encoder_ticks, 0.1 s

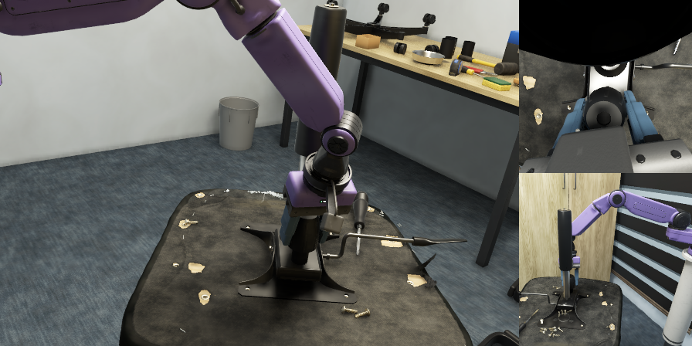R joints 15 -27 72 66 26 50 -120, 574 137 801, -14 31 -94, 91 41 0, 50. Camera 580 -610 1247, -11 90 -42, 98 16 10
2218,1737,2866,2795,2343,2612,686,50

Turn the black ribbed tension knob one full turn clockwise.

2261,1686,2839,2859,2392,2529,796,38
